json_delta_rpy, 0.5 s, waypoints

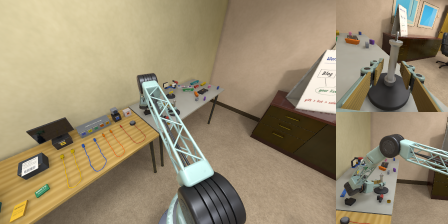R 748 -619 87, -51 -83 -23, -85 53 0, 52. Camera 43 150 812, 57 -55 -61, -69 -72 0

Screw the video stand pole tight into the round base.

{"arm": {"position": {"x": -2.7, "y": -1.9, "z": 32.4}, "rotation": {"roll": 28.5, "pitch": -16.2, "yaw": -4.1}}}
